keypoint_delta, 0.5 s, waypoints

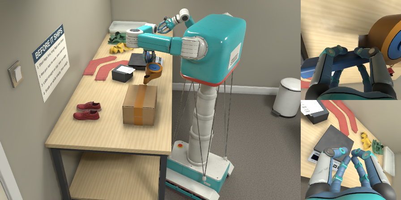R 78 702 1963, -79 59 18, 22 0 97, 15, tips 0 -19 123, 10 0 123, 0 10 123, -9 0 123. L 0 818 1693, -4 99 -15, 77 -6 -64, 27, tips 0 19 123, 19 0 122, 0 -21 122, -22 0 122. Base. Camera 997, 1 56 83, 100 -1 0

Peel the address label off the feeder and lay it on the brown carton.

R509494531512510530508509499t500511500i492500500m500493500r506500500 L539586557507490477537499462t500471481i459499461m499542465r542498461 B500500500
